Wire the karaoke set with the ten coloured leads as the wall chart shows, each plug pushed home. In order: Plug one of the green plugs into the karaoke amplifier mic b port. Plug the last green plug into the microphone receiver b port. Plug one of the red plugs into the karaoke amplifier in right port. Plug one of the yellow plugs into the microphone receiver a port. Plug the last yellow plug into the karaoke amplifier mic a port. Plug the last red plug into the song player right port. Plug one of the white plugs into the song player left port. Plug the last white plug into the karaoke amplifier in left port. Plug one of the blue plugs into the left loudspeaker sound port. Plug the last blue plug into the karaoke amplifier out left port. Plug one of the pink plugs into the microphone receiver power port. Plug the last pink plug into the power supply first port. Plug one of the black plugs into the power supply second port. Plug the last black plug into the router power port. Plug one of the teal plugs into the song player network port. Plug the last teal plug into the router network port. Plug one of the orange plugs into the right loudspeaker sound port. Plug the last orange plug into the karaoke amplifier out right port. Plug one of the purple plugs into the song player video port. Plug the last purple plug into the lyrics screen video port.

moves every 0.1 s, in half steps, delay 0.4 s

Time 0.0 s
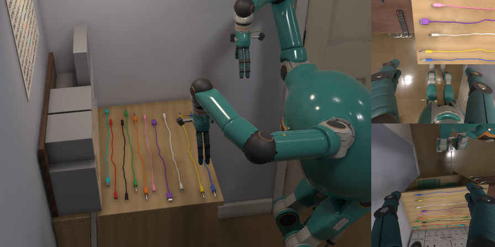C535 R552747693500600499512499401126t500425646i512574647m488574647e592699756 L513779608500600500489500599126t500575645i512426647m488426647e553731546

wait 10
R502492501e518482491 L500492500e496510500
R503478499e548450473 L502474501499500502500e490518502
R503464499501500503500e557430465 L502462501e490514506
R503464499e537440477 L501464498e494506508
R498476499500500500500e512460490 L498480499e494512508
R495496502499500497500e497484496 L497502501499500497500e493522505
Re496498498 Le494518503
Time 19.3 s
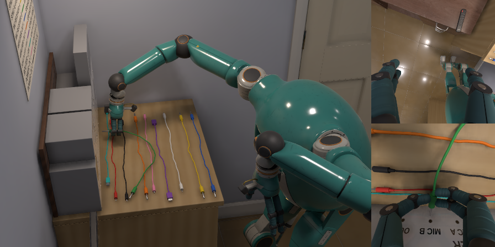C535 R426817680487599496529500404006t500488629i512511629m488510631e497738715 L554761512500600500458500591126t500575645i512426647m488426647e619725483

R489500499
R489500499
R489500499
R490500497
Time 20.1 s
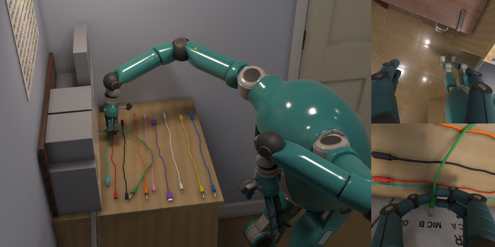C535 R422816680488599495535500406006t500488629i512511629m488510631e494739712 L554761512500600500458500591126t500575645i512426647m488426647e619725483

R488500498t500519486i500486492m500481488
R485500499t500521484i500484491m500480487
R485502499t500523482i500482489m500478485
R486500497
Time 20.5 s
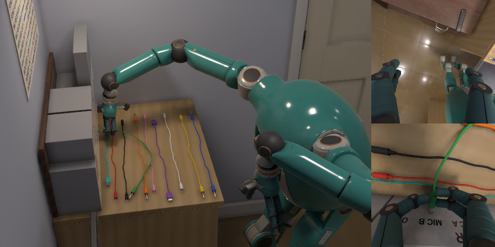C535 R420816680489599496535500406006t500488629i512511629m488510631e493740710 L554761512500600500458500591126t500575645i512426647m488426647e619725483

R483500498
R481502497
R477500497
R475500496
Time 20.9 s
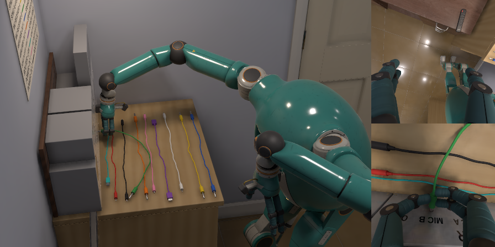C535 R418816680489599496535500406005t500488629i512511629m488510631e492741709 L554761512500600500458500591126t500575645i512426647m488426647e619725483

R478502495
R480502496
hold
hold
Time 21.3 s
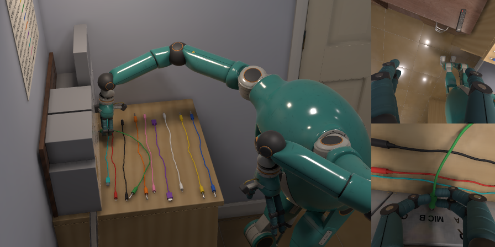C535 R416816679489599495535500406005t500488629i512511629m488510631e491742707 L554761512500600500458500591126t500575645i512426647m488426647e619725483

hold
hold
R483502498
hold
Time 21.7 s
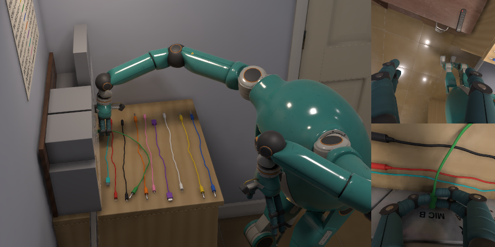C535 R415816679489599496535500406005t500488629i512511629m488510631e490743705 L554761512500600500458500591126t500575645i512426647m488426647e619725483

Rm500478486
R488502498t500516488i500487493m500484490
R492502498t500504496i500498498m500496496
R494502499t500495500i500505501m500506499
R494500499t500494501i500506502m500507500
R500484500t500494501i500506502m500507500
R514466499t500496501m500504501
R536462478t500499500i500501500m500501500
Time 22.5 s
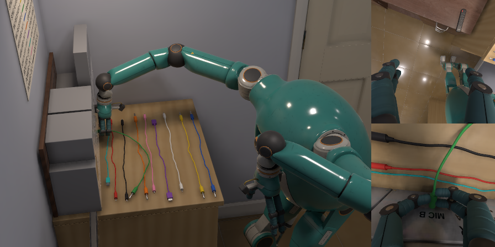C535 R415816679489599496535500406006t500488629i512511629m488511631e490743706 L554761512500600500458500591126t500575645i512426647m488426647e619725483

R555468452500498500500t500497500i500503500m500503500e522468523 Le500500500
R567476429498488499500t500497500i500503500e517470518
R571482413498476499500
R564494400498464499500
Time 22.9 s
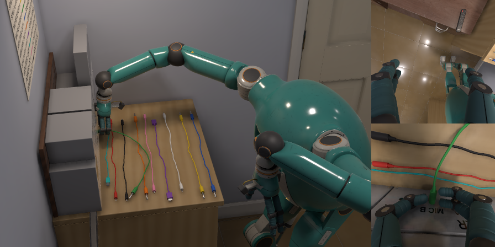C535 R415812679488599495535500406019t500482629i512518631m488518630e491741707 L554761512500600500458500591126t500575645i512426647m488426647e619725483

R551506391496456498500
R540516386496450498500
R534520384496448498500e466510448
R535520383496446498500
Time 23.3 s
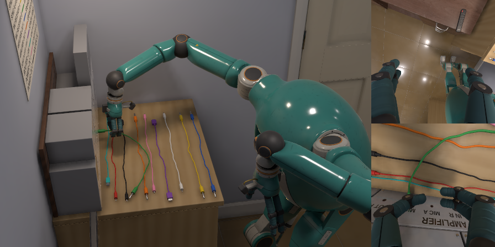C535 R429807665488599494543500410025t500479629i512520631m488520630e495735712 L554761512500600500458500591126t500575645i512426647m488426647e619725483

R538516385496446498500
R541518388496448498500
R541514393496452498500e474514434
R542514404498460499500
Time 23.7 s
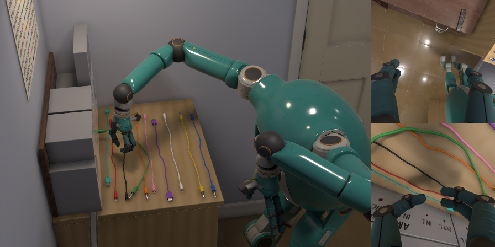C535 R439809641492599489572498431025t500478629i512521631m488521630e490737704 L554761512500600500458500591126t500575645i512426647m488426647e619725483

R536510419498468499500
R527510440498478499500
R518510457498486499500
R509506480
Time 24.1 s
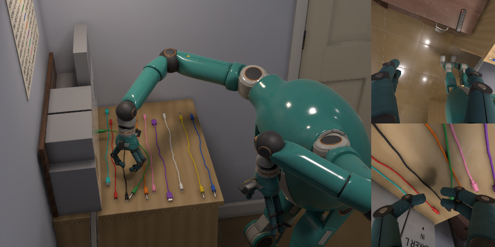C535 R448813617499599485593495464025t500478629i512521631m488521630e483741690 L554761512500600500458500591126t500575645i512426647m488426647e619725483

R503502495500498500500
hold
hold
hold
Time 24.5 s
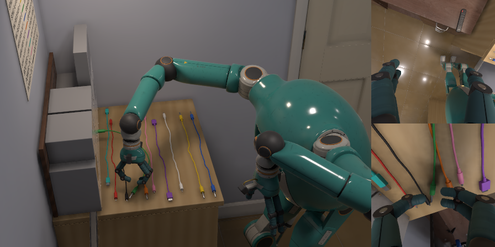C535 R454815603502599484598495481025t500478629i512521631m488521630e480743680 L554761512500600500458500591126t500575645i512426647m488426647e619725483

R500506500497506496500
R497512501496510491500
R496518503497516485500
R498522504496520482500
R499530502497518485500
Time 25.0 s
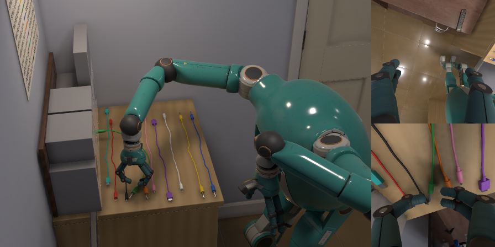C535 R455815602503599484598494482025t500478629i512521631m488521630e480744679 L554761512500600500458500591126t500575645i512426647m488426647e619725483

R499536502497512489500t500506500i500496500m500496500e499516497
R500532500i500495500m500495500
R500524500i500495500m500495500
R503518499t500503500i500495500m500495500
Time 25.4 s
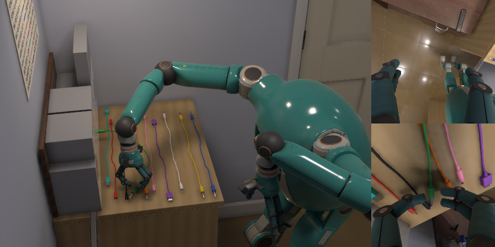C535 R454820603511597480594483470025t500478629i512521631m488521630e480747680 L554761512500600500458500591126t500575645i512426647m488426647e619725483

R503518499t500503501i500495500m500495500
Ri500495500m500495500
R504518500t500503500i500495500m500495500
Rt500504500i500495500m500501500
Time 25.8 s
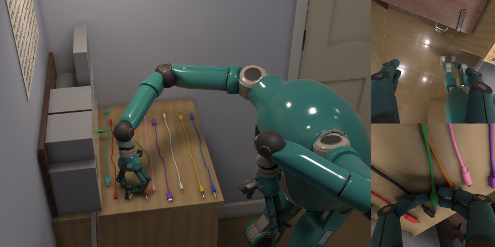C535 R454824603513597478592480467015t500483629i512516631m488516630e480750679 L554761513500600500458500591126t500575645i512426647m488426647e619725483

Rt500499500i500496500
R505520503t500504498i500497499m500496498
Rt500513492i500490494m500487494
Rt500521485i500484489m500481488
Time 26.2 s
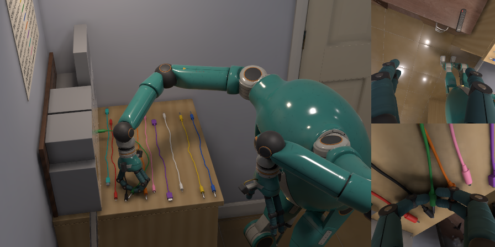C535 R454824602513597478592480467009t500485629i512512630m488511631e480750679 L554761512500600500458500591126t500575645i512426647m488426647e619725483

Rt500522483i500482488m500480487
Rt500522483
Ri500481488m500479487
Rt500523483
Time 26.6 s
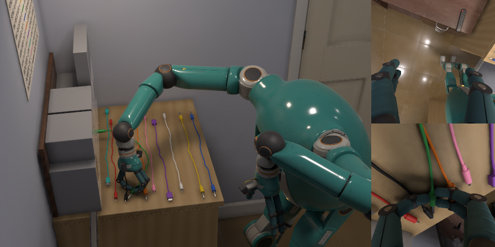C535 R454824602514597478592479467008t500486628i512511630m488511630e480750678 L554761512500600500458500591126t500575645i512426647m488426647e619725483

hold
hold
hold
R505520503502500501500
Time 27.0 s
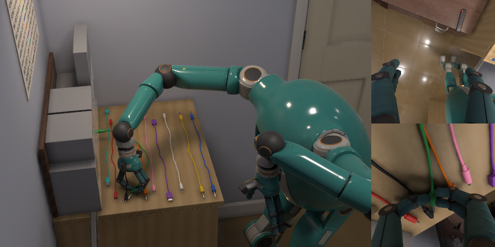C535 R454824602514596478592479467007t500487629i512511630m488511631e480750678 L554761512500600500458500591126t500575645i512426647m488426647e619725483

R506518506
R506518519
R506516535
R505516546t500523482i500480487m500478485
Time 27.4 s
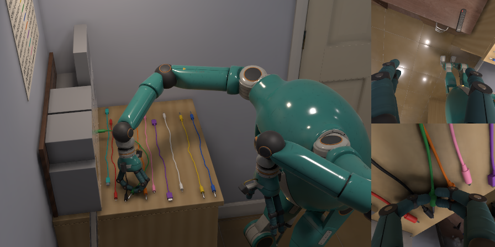C535 R454824602514596478592479467007t500487629i512511630m488511631e480750678 L554761512500600500458500591126t500575645i512426647m488426647e619725483

R503514542m500478486
R500512530t500516489i500486491m500484490
R501512516t500503497i500499497m500497497
Rt500493501i500507500m500506500
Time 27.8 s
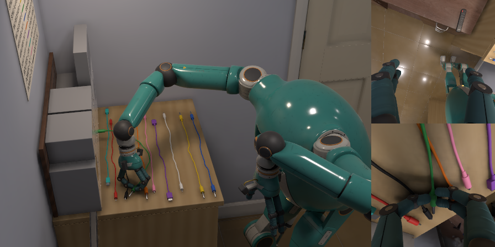C535 R454824606514596478592479467006t500488629i512511631m488512631e480750681 L554761512500600500458500591126t500575645i512426647m488426647e619725483

Rt500491501i500509500m500508500
Rt500489502i500508500m500508500
Rt500489503i500504500m500504500
Rt500489504i500501500m500501500
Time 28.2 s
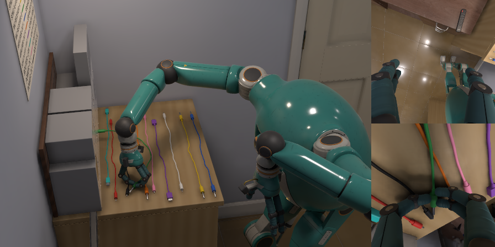C535 R454825609513597478592480467007t500488628i512512630m488513630e481749685 L554761512500600500458500591126t500575645i512426647m488426647e619725483

Rt500490504m500499500
R497510505503500506500
R497508505506500514500t500491505
R497508505507500517500
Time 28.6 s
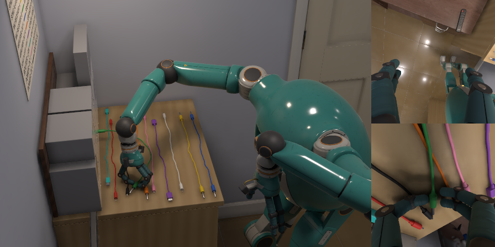C535 R455825610513597478592480467020t500483627i512520630m488520630e481749686 L554761512500600500458500591126t500575645i512426647m488426647e619725483

R498506504508500515500t500501503i500496500m500496500
R500510504504500509500t500505501i500495500m500495500
R501514503i500495500
Rt500504500i500495501m500496501
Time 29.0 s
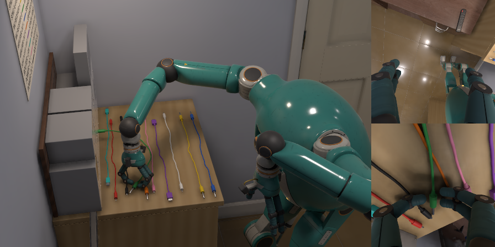C535 R455825610505598481594488467024t500479629i512520631m488519630e482748686 L554761512500600500458500591126t500575645i512426647m488426647e619725483

Rt500503500i500496501m500496500
Rt500503500i500496501m500495500
Rt500504500i500496501m500495500
R501512503t500499500m500501500
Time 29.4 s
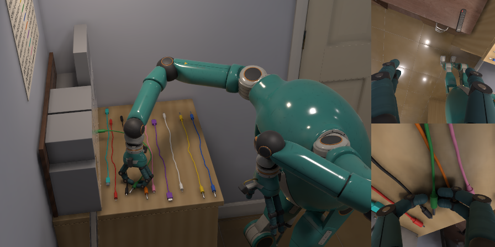C535 R454825610499599483594495466016t500482629i512515630m488515630e482747686 L554761512500600500458500591126t500575645i512426647m488426647e619725483

Ri500496502m500501500
Rt500500501i500501501m500499499
Rt500509496i500495498m500492496
Rt500518489i500488493m500485491
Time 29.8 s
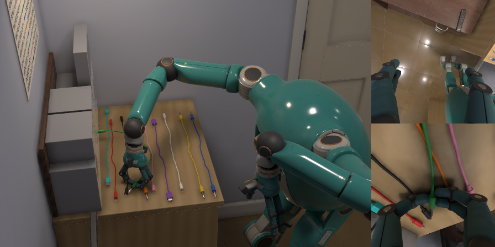C535 R454825610499599483594495466009t500485629i512511629m488511631e482747686 L554761512500600500458500591126t500575645i512426647m488426647e619725483

Rt500523484i500483490m500480487
Ri500483490
Rm500480488
Ri500483490
